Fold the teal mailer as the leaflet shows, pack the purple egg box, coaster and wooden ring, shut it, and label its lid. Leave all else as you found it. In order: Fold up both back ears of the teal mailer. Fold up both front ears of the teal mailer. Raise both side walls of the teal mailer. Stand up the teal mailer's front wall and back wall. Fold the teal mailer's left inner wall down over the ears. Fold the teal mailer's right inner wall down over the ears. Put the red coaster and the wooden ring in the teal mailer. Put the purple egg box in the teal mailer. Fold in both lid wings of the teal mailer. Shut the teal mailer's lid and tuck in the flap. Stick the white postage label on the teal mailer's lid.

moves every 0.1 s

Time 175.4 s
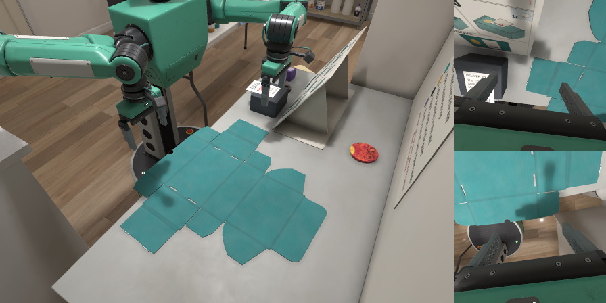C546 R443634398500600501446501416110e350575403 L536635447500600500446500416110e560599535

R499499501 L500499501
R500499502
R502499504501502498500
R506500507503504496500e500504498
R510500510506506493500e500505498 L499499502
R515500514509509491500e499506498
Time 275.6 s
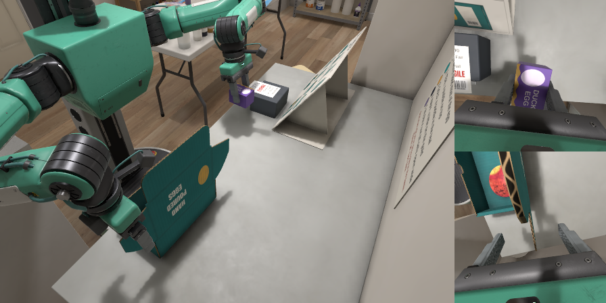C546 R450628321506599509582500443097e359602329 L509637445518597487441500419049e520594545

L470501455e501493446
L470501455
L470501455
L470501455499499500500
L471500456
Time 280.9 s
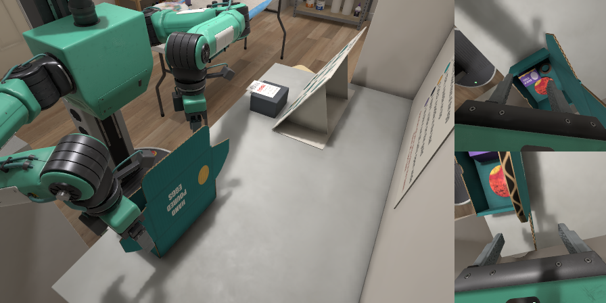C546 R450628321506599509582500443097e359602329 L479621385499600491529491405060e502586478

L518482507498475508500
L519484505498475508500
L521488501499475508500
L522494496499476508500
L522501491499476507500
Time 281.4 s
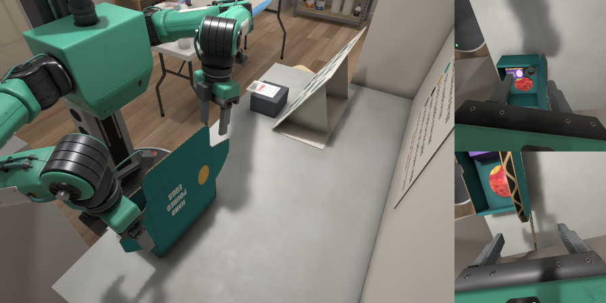C546 R450628321506599509582500443097e359602329 L491616385490598485571497429060e504585483

L517512488500480505500
L509521488501487502500
L502524491501493500500
L498520495502498498500
L498512499
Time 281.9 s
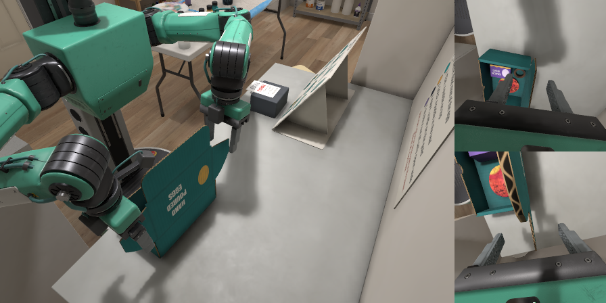C546 R450628321506599509582500443097e359602329 L494626379490598486582500443060e503590479

hold
L499499502
hold
hold
hold
R501499502500500500460 L499500501499500500460
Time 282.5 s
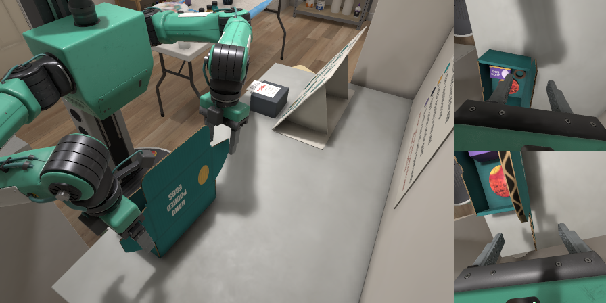C546 R450628321506599509582500443097e359602329 L494627379490599486582500443060e503590478

R502500502500500500460 L499501500499500500460
R502501503499500500460 L499501500500500500460
R501500504499502500460 L499501501500499500469
R501499508500508499460 L499500506500493500500
R502499513500515499476 L500500513500486500500
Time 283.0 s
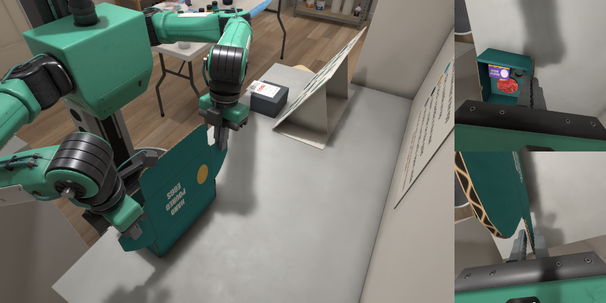C546 R451629322507599508579499438003e359603329 L494627379491599485584500446002e504591479

R503499517500519500500 L502500517500481501500e508494514
R503499518500520500500 L503500517500479501500e508495516
R504499519501522500500 L502500517500477500500
R504499520501524500500 L501500517500476500500
R505499522500524500500 L502500516501475501500
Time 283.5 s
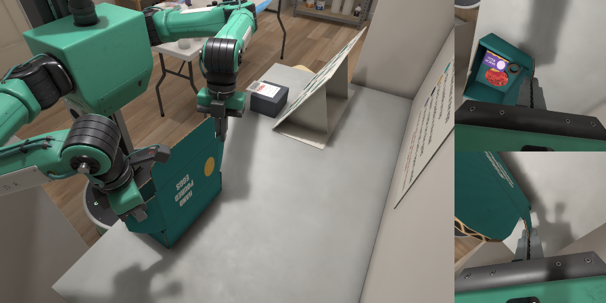C546 R453629332509599505549500413002e359603329 L494627387498598482599499483002e508587489

R506499523500525500500 L502500516501475501500
R507499524500526500500e508495501 L501500516500474500500
R508499524500527500500e509494501 L501500516500473500500
R509499525501527500500e512496501 L502500515501473501500
R511499526501527500500e516495502 L503500514501472501500
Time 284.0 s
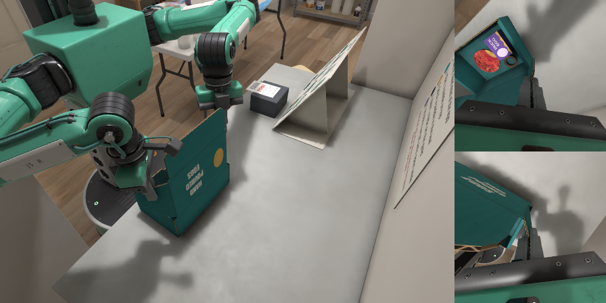C546 R457629344511599500502500400002e363600329 L495627395506598483595500531002e510583495

R512498525501528500500 L502500513501472500500
R513499526501528500500 L503500512500472500500
R513498526501528500500 L504500511500472500500
R513499526500527499500 L504501512499473500500
R512502528497523493500 L502503515495476495500
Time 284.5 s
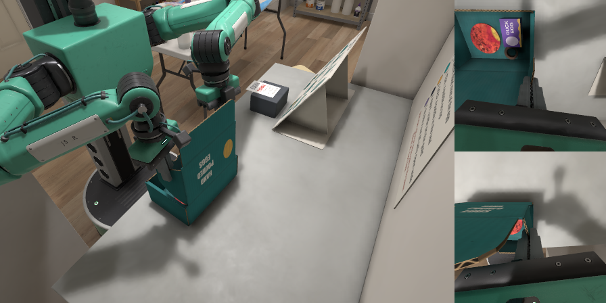C546 R464629358510599494453499412002e374597331 L496627400513598487568500574002e510579498

R509505530494518487500 L501507521491481489500
R505508531490511483500e502499501 L501510526488489485500
R504510531488504482500 L504512530487496482500
R505512529488501482500 L505514530487499482500
R505514526488500482500 L505515528487499482500e505498526
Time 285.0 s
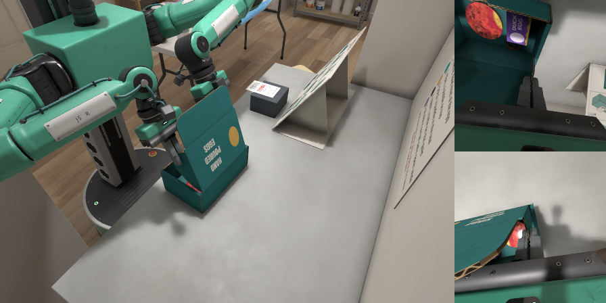C546 R468634373537589472438501421002e376598331 L498633414543585470554502584002e513575513

R505514524488500483500 L506515526488499483500
R506514523489500484500 L506515524489499484500
R507514521489500485500 L507515522490499484500
R506513518491500486500e520510505 L507513519491499486500
R503507511495500492500 L504507512494500492500
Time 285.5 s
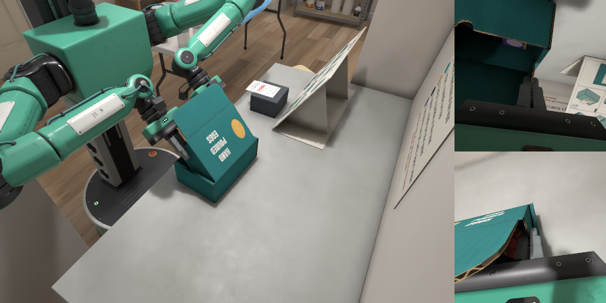C546 R472642385561566456439503421002e385602333 L501641425565561455555503584002e516578522

hold
R499500501500500500500 L500499501500499500500
hold
hold
R499499500500500500540
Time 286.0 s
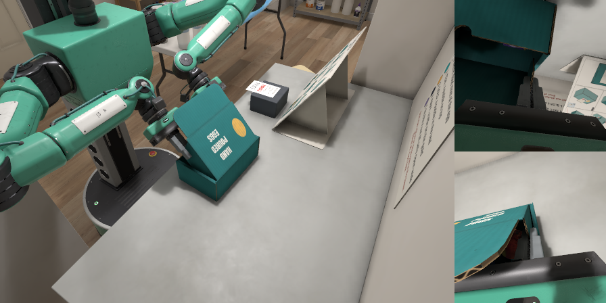C546 R472642386562564455439503420002e386603333 L501641426566559454555504584002e516579523

R499499500500500499540
R499499501500500499540
R499499501500500500540
R500499501500500500540
hold
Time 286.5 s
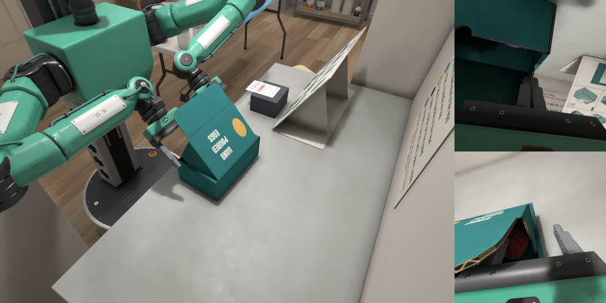C546 R472642386562564455439503420090e386603333 L501641426566559454554503584002e516579522

hold
hold
R498498501501500501500
R491491505503499505500
R483484510504498508500
R478477515505497510500
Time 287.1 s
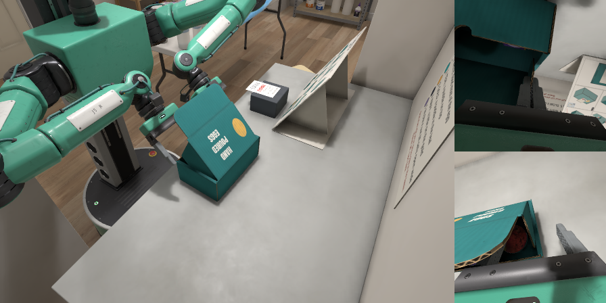C546 R470640387560568458440503420091e385600333 L501641426566559454554504584002e516579522

R476472518505497510500
R477466522503498507500e502473506
R479463526502499504500e508470510
R482461528e511471511
R487462526501498500500e510475511
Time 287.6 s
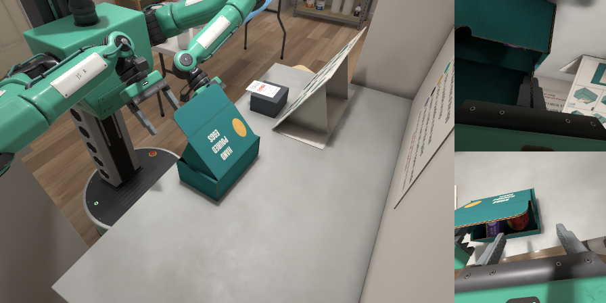C546 R457621399552578464443500418091e386586337 L501641426566559454554503584002e516579522

R504466522501493497500e508484508 L499499501
R520470518501489495500e508493505
R526476513501488494500e505499502
R526483509501488494500
R521495503501492495500
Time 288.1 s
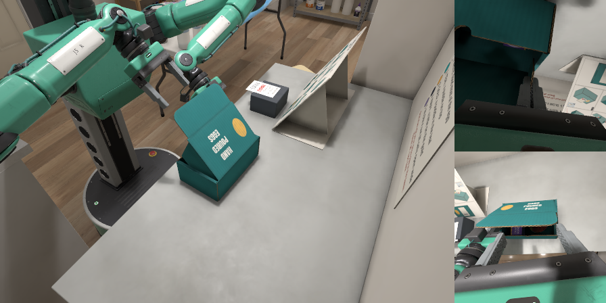C546 R466607408563574476459506409091e389582339 L501641426567559454554503584002e516579522

R515506498500496497500
R509513497
R505514498
R502508499
hold
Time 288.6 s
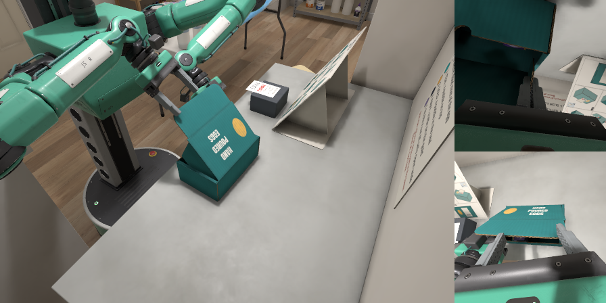C546 R471612406566572479463507408091e390587338 L501641426567559455554503584002e516579522

R499500501
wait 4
R499500500
hold
hold
hold
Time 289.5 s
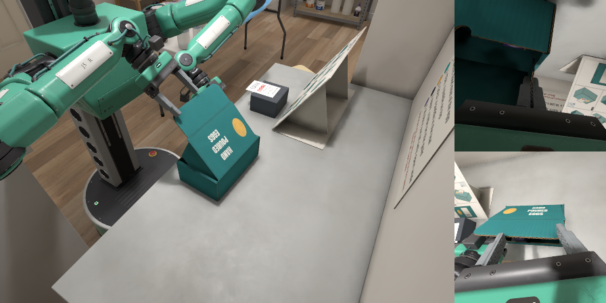C546 R471613406566572479463507408090e390587338 L501641426567559454554503584002e516579522

R499499501 L499499501499500500540
L499499501499500500540
L499499501500500500540
L499499500500500500540
L500499500500500500531
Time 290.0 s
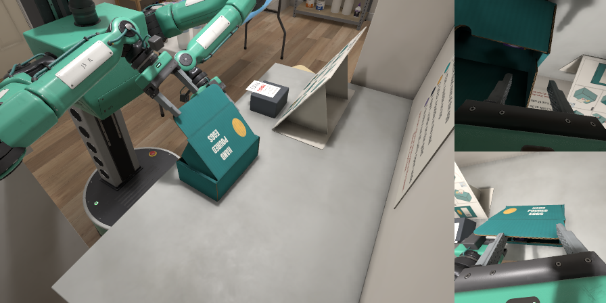C546 R471613406566572479463507408091e390587338 L501641426567559454554504584073e516579522

hold
hold
L499499501
L497496503502500503500
L493489507508501508500e497487510
L493484512511502512500e495484517
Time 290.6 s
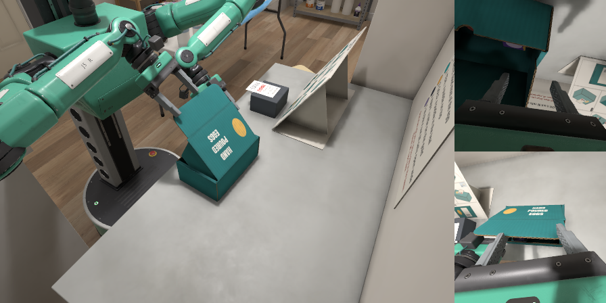C546 R471612406566572479463507408091e390587338 L500639427563565457555502584074e516576524

L496484516511502513500e497488523
L505486523509501512500e498493531
L514486531507500510500e500500541
L522489529507500509500e501506540
L529490517506500510500e500507527
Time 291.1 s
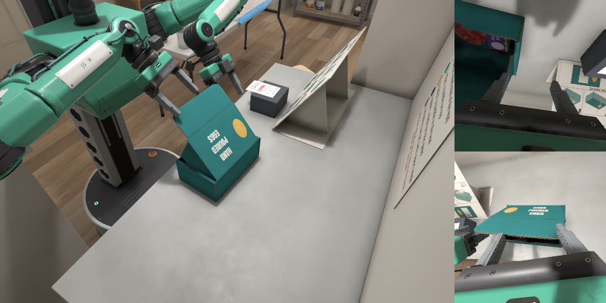C546 R471612406566572479463507408091e390587338 L505632440546583469556500583074e515574542

L533494498506500510500e502506506
L536497482507500509500
L534502469507500509500
L527507461506500509500
L519512458506500508500
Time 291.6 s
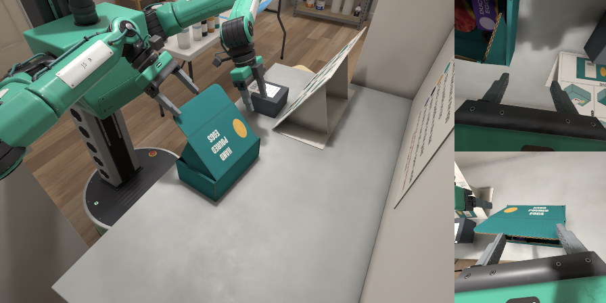C546 R471612406566572479462507408090e390587338 L523632429530593479556501583074e516577533

L513515455506500508500
L508517454506500508500
L505518454506500508500
L499519456506500509500
L491521460506500509500
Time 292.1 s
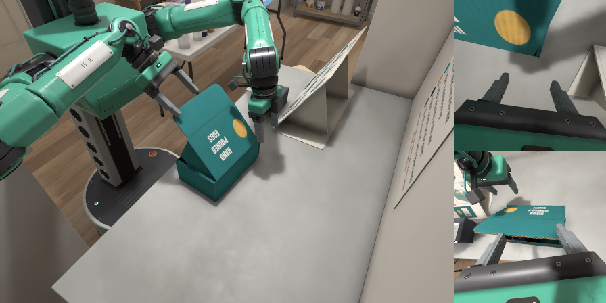C546 R471612406566572479463507408090e390587338 L528642405512599491556500583074e514585503

L482521467506500509500
L475520475506500509500
L474517483505500508500
L475514488504500506500
R501501501 L478509495503500504500
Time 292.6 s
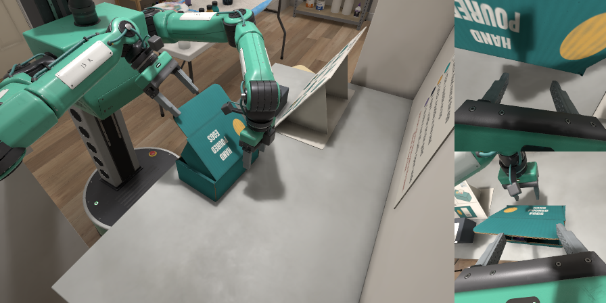C546 R471612406566572479463507408091e390587338 L516652392496600502556500583074e507594483

R503504499499499501500 L482505503502500502500
R504505498495497503500 L488501506
R504504499488494506500 L495499505
R504503501483491508500
R505505501479490509500 L498499502
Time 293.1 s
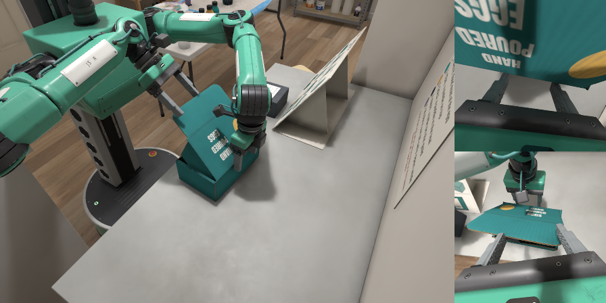C546 R472613406563573474472491404090e393585339 L511654392495600503557500582074e507594484

R505507502477489509500 L498499502500499501500
R505508504477488509500e516485513 L498499502
R505509505478487508500e515486513 Le497498497
R505508506478487508500e515488512
R505509507479485508500e514490512
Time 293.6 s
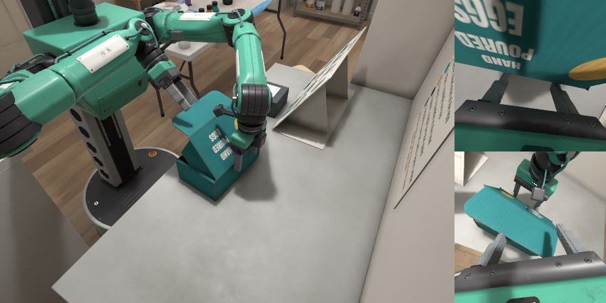C546 R473616408561570462500452412090e400577346 L511654392495600503557500582074e507593484

R506510508480484509500
R508511507482483510500
R510512507484482511500
R511512506486482512500
R512513505488482514500
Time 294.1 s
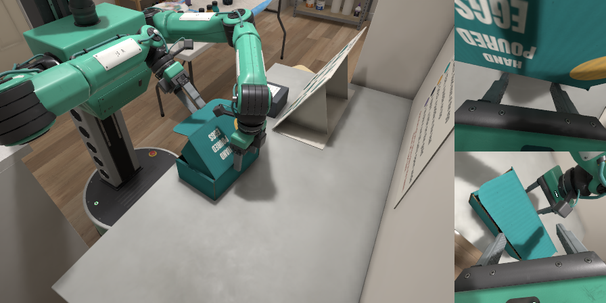C546 R478623412560570461538432437090e405574350 L511654392495600503556500583074e507593484

R513515504491483516500
R514516502495485517500
R513516499501489517500
R511518497507495517500
R509517496508498513500
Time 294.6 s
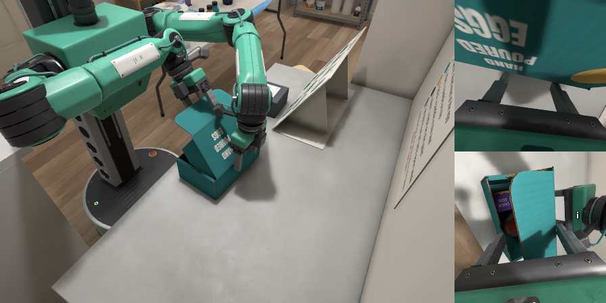C546 R484629412545584470569446452091e409577351 L512653392495600503556500583074e507593484

R507515497506499508500
hold
hold
hold
hold
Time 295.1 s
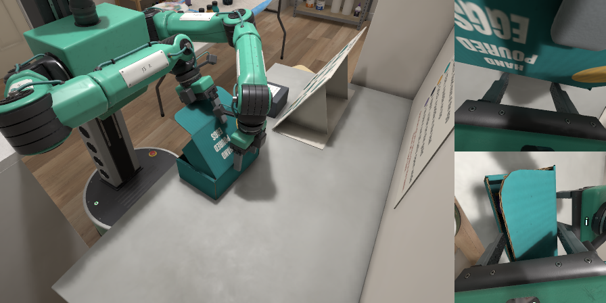C546 R486633411539589474573453450091e410580350 L511654393494600503556500583074e507593484

hold
R499499501 L499500500
hold
hold
hold
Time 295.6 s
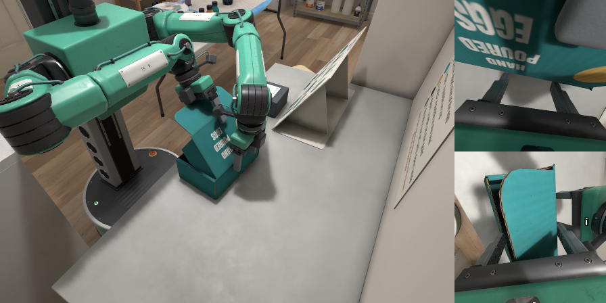C546 R486633411539589475573454450091e409580350 L511654392494600503556500583074e507593484

R494498505505502507514e502499502 L501500503499501502500
R489498509510504514500 L502501506497501504500
R489498510512503517500 L503501508496501504500
R491498508512501518500 L503501507497501504500
R492497506513500518500 L503501506497501505500
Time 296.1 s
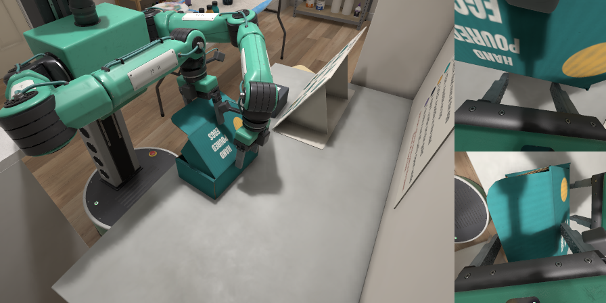C546 R481632414512599491580485441105e411582351 L512655395488599499557508582074e510595488

R493497505513500517500 L502501506497502504500
R494498505513500517500 L501500505498501502500
R496498504513500518500e510513503 L499499502499500501500
R498498501513500518500e512513505
R500498499512500516500
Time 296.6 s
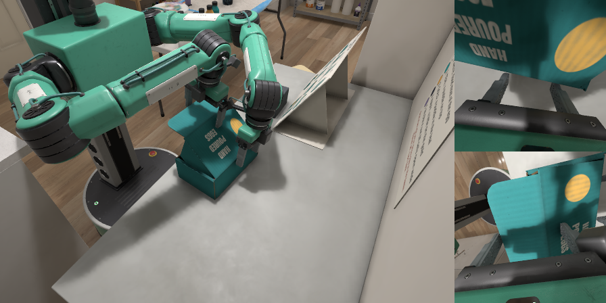C546 R479630416480597515578525442104e416588352 L513655396484599496558512581074e512597491

R501499500508500510500 L500500501
hold
R499501501
hold
R499502500
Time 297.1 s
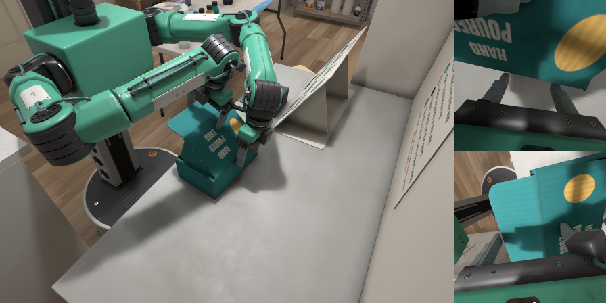C546 R480630416475595519576532444105e417590352 L513655396484599496558512581074e512597491

R501506499499500499500 L498499501
R502511498497500497500 L496499502
R502513499493500492500
R502512499491500488500
R502510499490500486500e492492496
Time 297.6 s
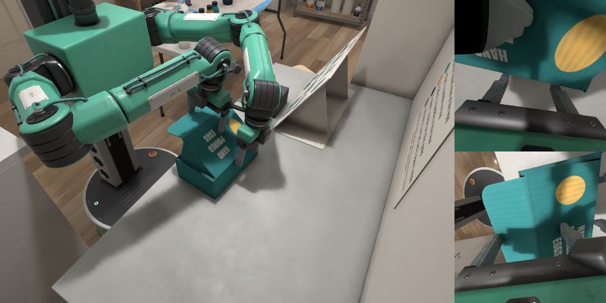C546 R481635415488599509579515441105e416590351 L512655397484599496558512581074e512597492

R503509498489500485500
R505507496489500485500
R507506495489500486500
R510503493490500487500 L499499501
R511500492491500488500
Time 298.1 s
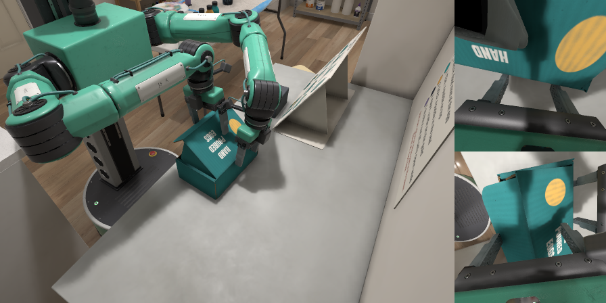C546 R485639412513599490579483441105e413586350 L512655397484599496558512581074e512597492

R508499495494500492500
hold
hold
hold
R506502497501499501467
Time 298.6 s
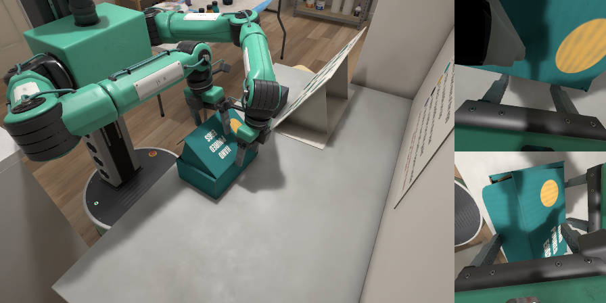C546 R486639411518598487579478442104e412585350 L512655397485599496558512581074e512597492

R512506495502498502500
R509511497502499503500
R501515501502500504500
R495516504
R492515506501500501500
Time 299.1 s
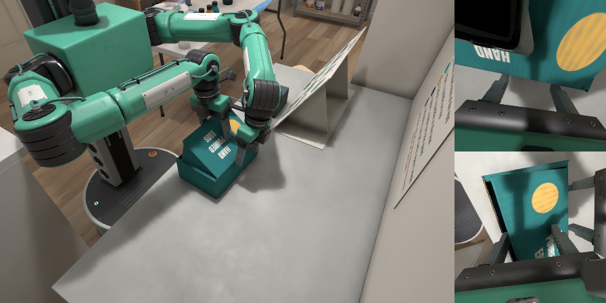C546 R488645410513599490580483443074e415589351 L512655397485599496558512581074e512597492

R493510505e499504498
hold
hold
R495502504501500501503 L509492508500500500460
R492502507 L517484514500499500460
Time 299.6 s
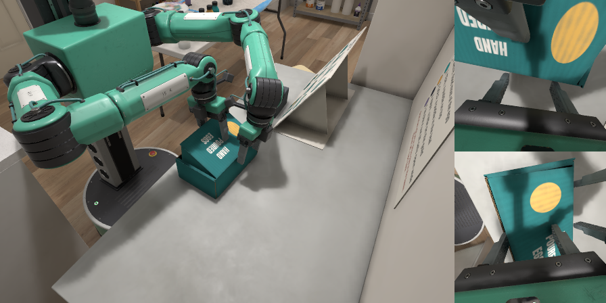C546 R487646411514598490580483443075e414589350 L514654398484599496558512581073e513596493

R490500508 L522477516499498501460
R491500507501499502500 L521474514497497501479
R494503505504499506500 L515477511496495501500
R496507504507500509500 L506483509494494502500
R497510502508500511500 L501489517491492504500
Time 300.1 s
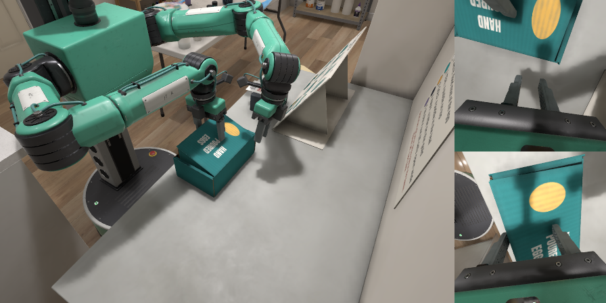C546 R484648414505600496582493443077e414591350 L523642405482597487550521584030e516593502

R498510502507500510500 L499492530488490505500
R499510502505500508500 L497495541486488506500
R499508502503500505500 L495496548485487506500
R498506501 L494498551485487507500
R498503501 L495499551485487507500
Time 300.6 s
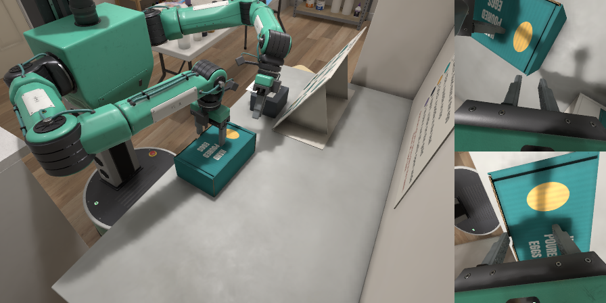C546 R484651414496600502582504442077e416596350 L521640429478588457526548584030e522598540

L495499550485487507500
L495499550485487507500
L495498550485487506500e476517571
L496498550486487506500e469514571
L496499550485488506500
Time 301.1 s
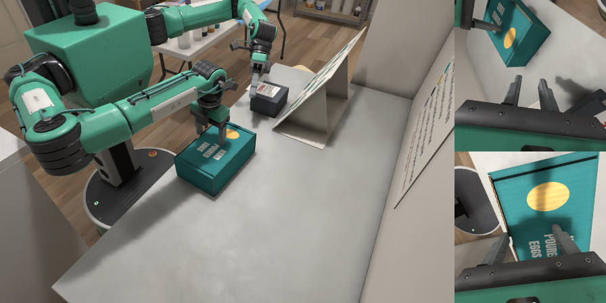C546 R483651414496600502582504442077e416595350 L519640456484569429500571570030e510608582

L496501550485488507500
L496502550485487507500
L495502549486487506500
L495504549486488506500
L496506549485488506500
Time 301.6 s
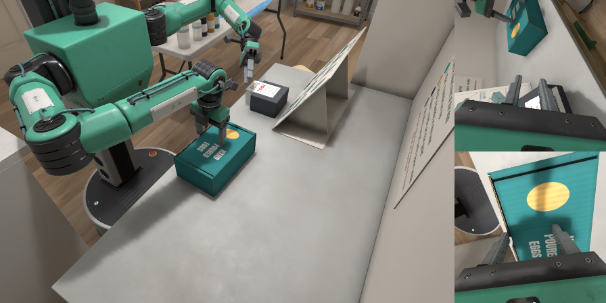C546 R483651414496600502582504442077e416596350 L517642484497545411476587544030e482613614

L496507548485488506500e443496535
L496508544487488506500e447500528
Re501499501 L498509531490491504500e463505517
L500512518493494503500
L502516504
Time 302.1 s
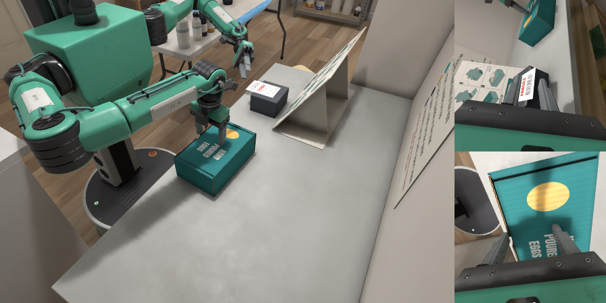C546 R483651414496600502582504442077e416595350 L517648502510527404463590521030e457613628

L503518495
L502511494
hold
L498499500
hold
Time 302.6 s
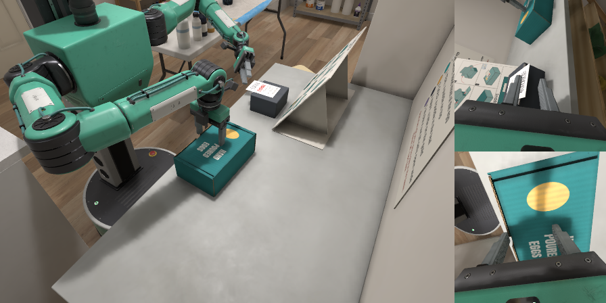C546 R483651414496600502582504442077e416595350 L517652500510527404463590522030e460614627

hold
hold
L499499499
L499499498
hold
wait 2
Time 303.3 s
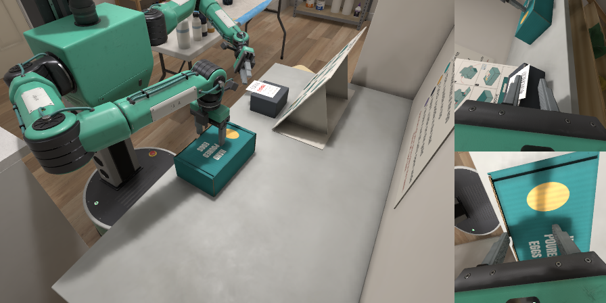C546 R483651414496600502582504442077e416595350 L518652500510527404463590522030e461614626

R499491500 L502499495
R499481499 L505500491
R498477493501500500500 L507500490499499500500
R495480484500500499500 L507500490
R493487471 L506499489
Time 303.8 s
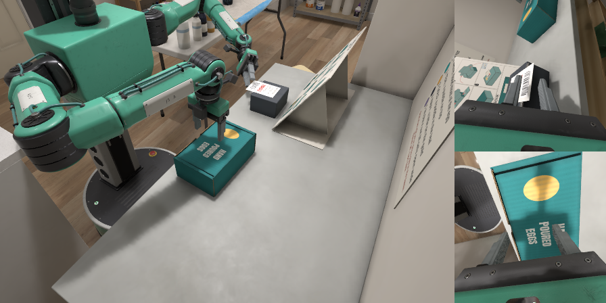C546 R483643409496600502582504443077e413592349 L521652495510526404463590521030e466614624

R492493461499499498500e476498484 L506499490
R491496454499499498500 L503499494
R491495454498499498500 L500499498500500499500
R492495460
R494496469499500499500
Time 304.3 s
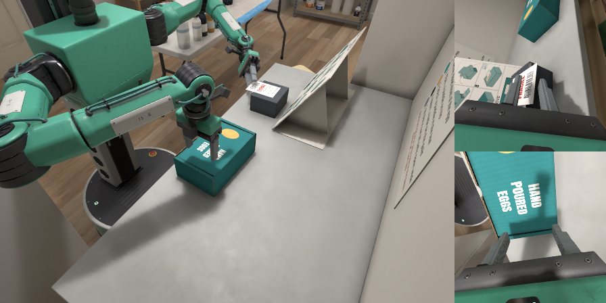C546 R479640388499600500583501444077e400593340 L523652493511526404464591521030e469614622

R497498483499500499500
hold
hold
hold
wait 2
R498500499
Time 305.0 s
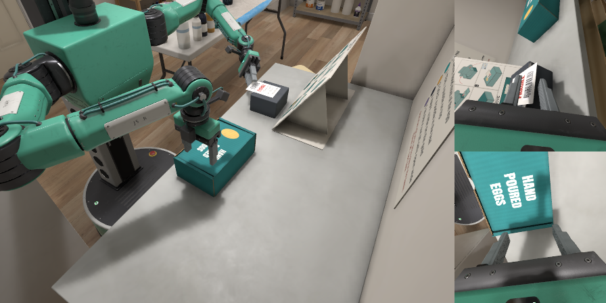C546 R479640384500600499583500444077e397593339 L523653493511526404464591521030e469614622

R498500498
hold
hold
hold
R499500500500500500460 L499498500500500500470
